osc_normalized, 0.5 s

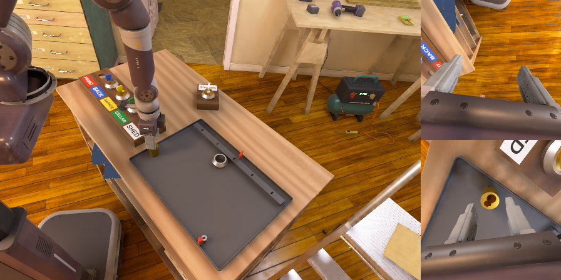R 139 -443 882, 0 0 -100, 98 -18 0, 49. L 345 58 1100, 0 0 -100, 0 100 0, 94. Base. Camera -445 -523 1555, 64 -13 -76, -12 -99 7

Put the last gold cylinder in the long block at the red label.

[-0.001, 0.003, -0.010, 0.000, 0.000, 0.000, -0.04, 0.002, 0.001, -0.001, 0.000, 0.000, 0.000, -1.00, 0.000, 0.000, 0.000]
